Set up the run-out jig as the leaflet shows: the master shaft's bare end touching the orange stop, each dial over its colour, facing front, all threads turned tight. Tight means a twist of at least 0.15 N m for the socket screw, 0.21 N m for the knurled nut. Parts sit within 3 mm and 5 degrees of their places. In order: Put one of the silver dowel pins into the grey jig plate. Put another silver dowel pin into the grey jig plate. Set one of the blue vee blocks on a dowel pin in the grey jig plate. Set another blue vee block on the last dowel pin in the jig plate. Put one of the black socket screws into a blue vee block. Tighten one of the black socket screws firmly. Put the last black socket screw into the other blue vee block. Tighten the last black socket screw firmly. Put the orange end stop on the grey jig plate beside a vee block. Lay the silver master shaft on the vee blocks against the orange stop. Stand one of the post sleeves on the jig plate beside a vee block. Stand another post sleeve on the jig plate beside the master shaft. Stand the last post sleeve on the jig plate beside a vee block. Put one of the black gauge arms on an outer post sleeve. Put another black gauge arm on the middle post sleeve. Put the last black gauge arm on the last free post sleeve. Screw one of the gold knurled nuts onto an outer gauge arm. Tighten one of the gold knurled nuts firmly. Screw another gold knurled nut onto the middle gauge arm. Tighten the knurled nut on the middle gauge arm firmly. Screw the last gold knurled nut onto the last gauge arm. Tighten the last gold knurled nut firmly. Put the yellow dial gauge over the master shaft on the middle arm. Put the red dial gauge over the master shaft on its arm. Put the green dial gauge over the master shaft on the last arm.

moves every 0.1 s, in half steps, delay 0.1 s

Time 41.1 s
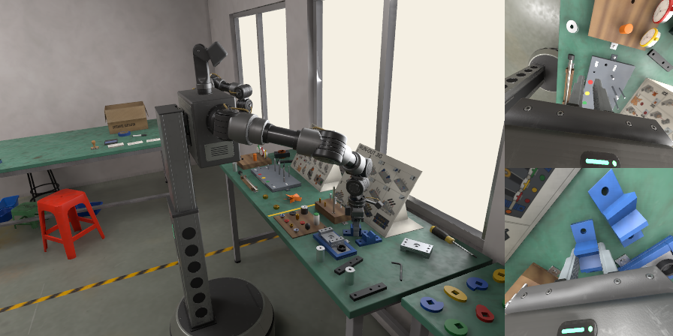C521 R595706563500600500482500402034e560599529 L482656752500600500593500535018e433570781

R500448500
R500412502
R500386502
R500374502
R500372500e493424476
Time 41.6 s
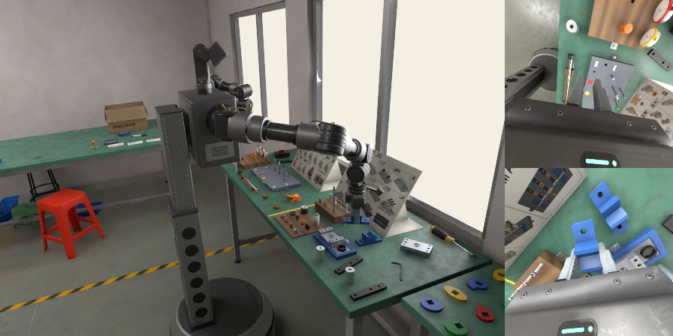C521 R595685563500600501482501402034e559587523 L482656752500600500593500535018e433570781

R500376500e491428482
R502374500500502500500e492422492
R504380500500508500500e492414502
R510390499500516500500e492418508
R516430499500524500500e499452514
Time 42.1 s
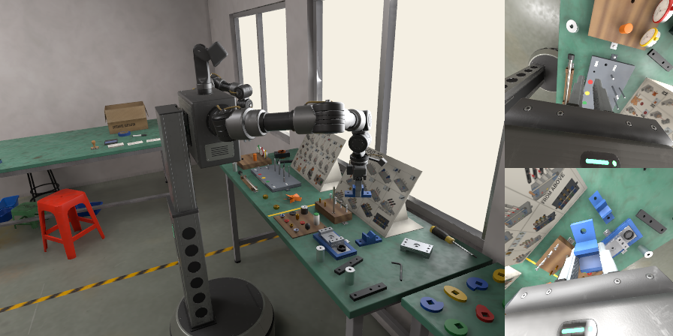C521 R596656563500600501477501403034e557567520 L482656752500600500593500535018e433570781

R522470501500530500500
R518508497498524502500
R510522499500512500500
R502518500500504500500
hold
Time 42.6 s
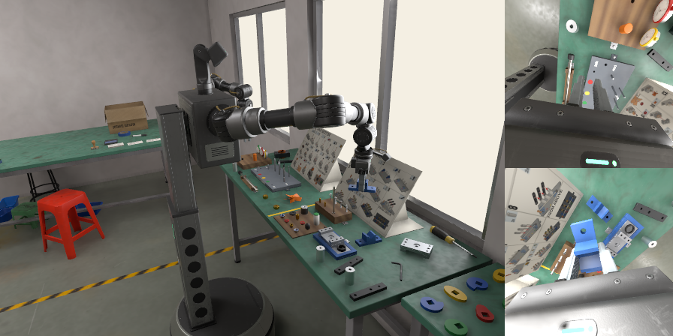C521 R600656563499600500462500407034e558568523 L483656752500600500593500535018e433570781

hold
hold
hold
B500500502
B498500507
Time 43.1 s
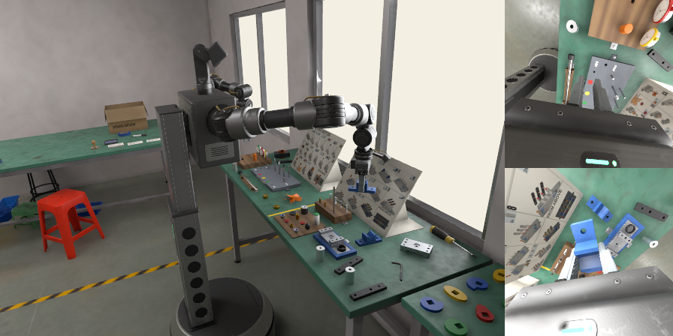C521 R600656563500600500462500408034e558568523 L482656752500600500593500536018e433570781

B497500515
B495500523
R496494504 L494500502 B493500531
B491500539
B490500546
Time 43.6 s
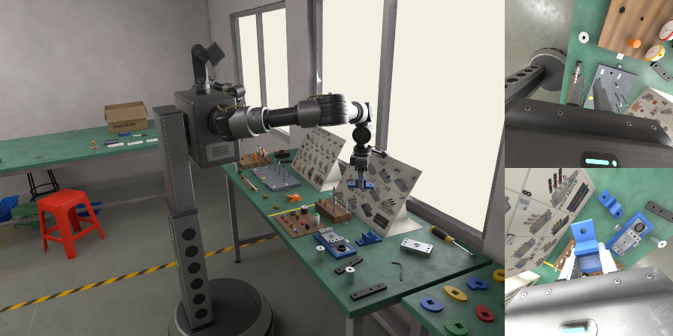C521 R601656577499600500470500404034e563568533 L467656755499600500590500544018e415570779

B488499552
B487499559
R498494502 L496500500 B486499564
B484499569
L496500500 B483499574
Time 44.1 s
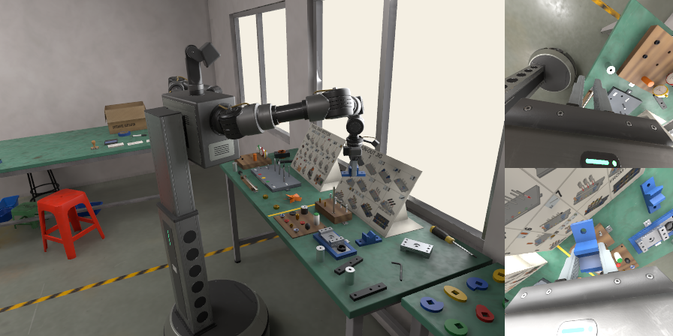C521 R601656611499600500492500400034e573568561 L431656755500600500578500562018e374570767

B483499577
R498496500 B482499581
B481499584
B481498585
B480498586
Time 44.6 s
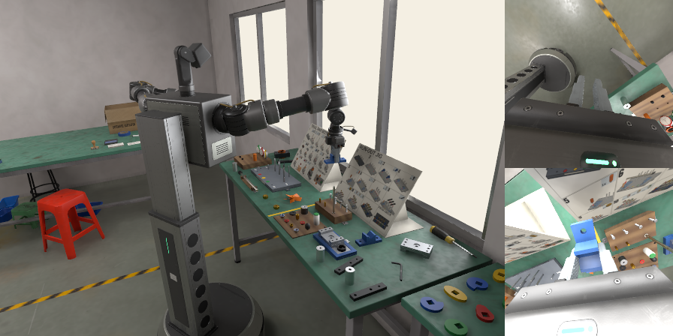C521 R587656656499600500521500402034e576568599 L383656744500600500557500582018e326570739

B480498587
B480498585
B481498585
B481498583
B482498580
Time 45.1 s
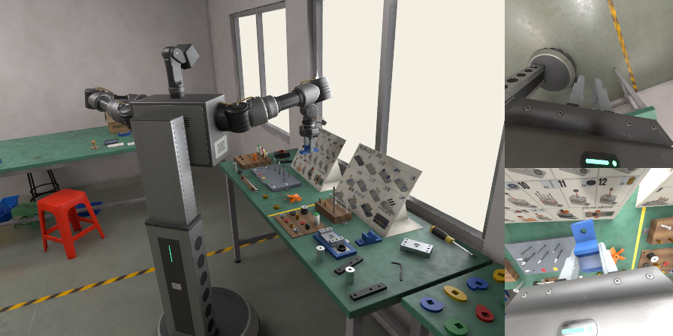C521 R560656696499600500551500414034e566568639 L338656716500600500528500596018e285570694

B483499577
B484499573
B485499567
B485499564
R502496498 B487499558
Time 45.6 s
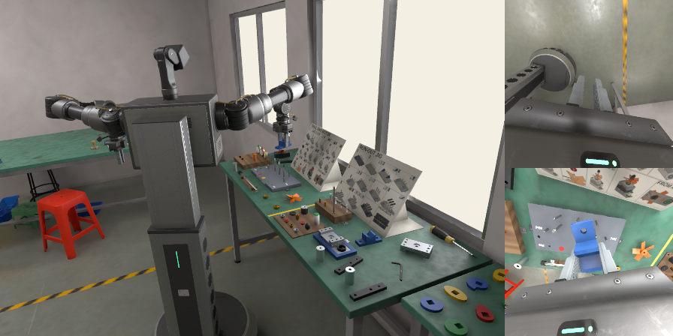C521 R528656722500600500571500430034e549568668 L309656684500600500503500600018e264570648

B488499552
B490499545
R500496498 B492499537
L502500502 B494499529
R502498500 B495499522
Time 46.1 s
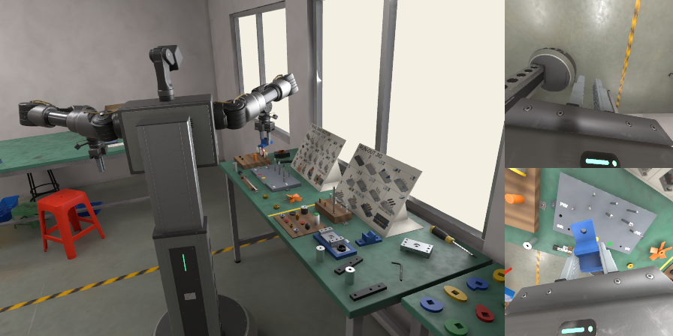C521 R507656732500600500581500442034e536568683 L296656661500600500487500599018e257570619

R504498500 B497499514
R504496498 L502498500
R502496498
L500500502
hold
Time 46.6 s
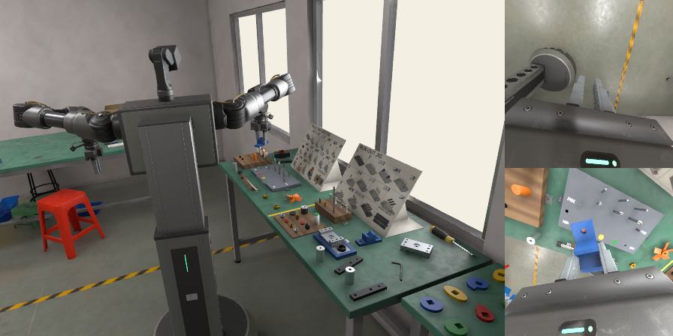C521 R504656734500600500583500444034e534568685 L295656658500600500485500599018e256570615

hold
hold
R498496504500508500500 B500500500
R499496510500516500500
R499496520500528500500
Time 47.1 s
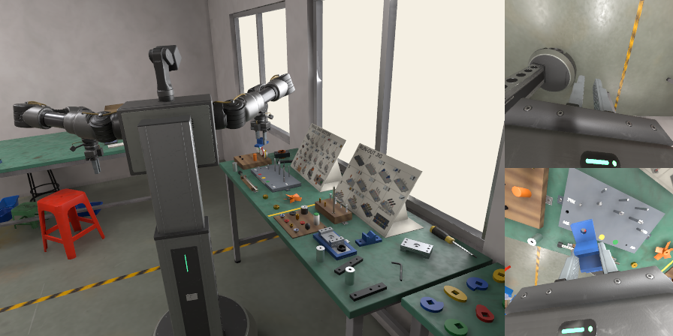C521 R504656735499600500580500439034e533568685 L294656658500600500485500599018e256570615

R499498526500538500500
R498506534500548498500
R496518536500552498500
R496546534502548500500
R498572530502540500500
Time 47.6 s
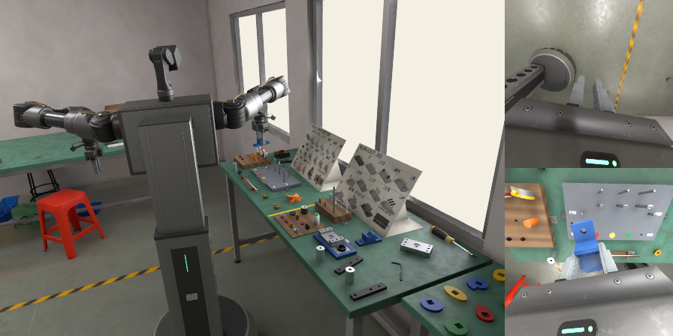C521 R503661743500600500550500414034e527572691 L294656658500600500485500599018e256570615

R501594520500530500500
R501602512500520500500
R500598504
R498584502502504498500
R500558500e484532507
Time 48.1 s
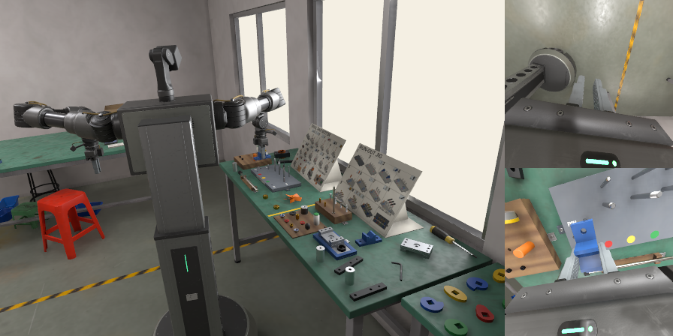C521 R503685746500600499536500407034e521588695 L294656658500600500485500599018e256570615

R500538498e490522504
R500514500e496508502
R500504498e500502500
Re500496502
hold
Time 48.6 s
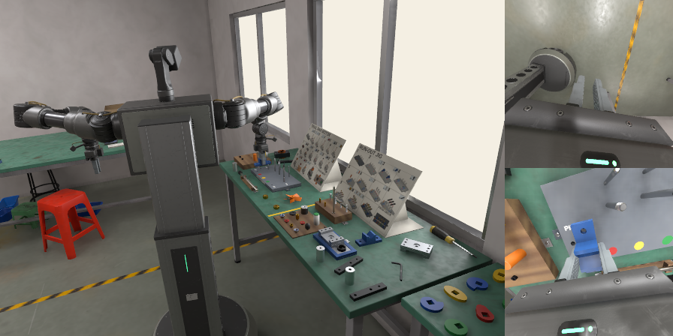C521 R503691746500600500535500406034e520591695 L294656658500600500485500599018e256570615

hold
hold
hold
R500494498
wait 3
R498504498
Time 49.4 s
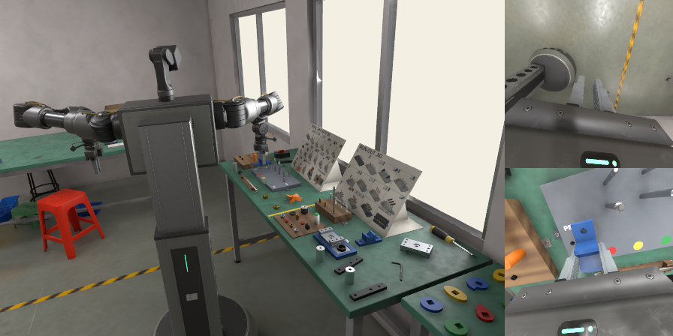C521 R503691746500600500535500406034e520591695 L294656658500600500485500599018e256570615

R498514500
R498520500
R500518500
R500520500
R500526498500500502500
